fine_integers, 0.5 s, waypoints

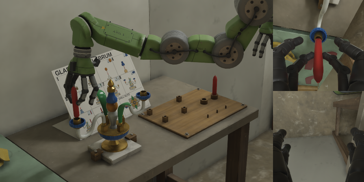R 389 -423 975, 0 0 -100, 6 100 0, 126, tips 18 -74 147, 18 74 147, -18 74 147, -18 -74 147. L 479 617 1044, -4 22 -98, -99 -17 1, 62, tips 19 39 147, 18 -39 147, -18 -15 148, -18 15 148. Base. Camera -709 1431 1692, 68 -62 -40, -68 -73 -3
38943,-42347,97532,-889,-31383,-40,12610,1842,-7385,14667,1842,7370,14671,-1842,7370,14671,-1842,-7367,14673,47883,61749,104360,-22846,19298,2622,6230,1882,3916,14690,1842,-3915,14700,-1842,-1519,14767,-1842,1494,14778,0,0,0

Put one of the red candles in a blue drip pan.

38952,-42346,97528,-889,-31383,-65,12610,1842,-7381,14669,1842,7362,14675,-1842,7362,14675,-1842,-7362,14675,47886,61676,103032,-22805,19406,2516,6199,1882,3954,14687,1842,-3856,14697,-1842,107,14123,-1842,-169,14104,0,13,4
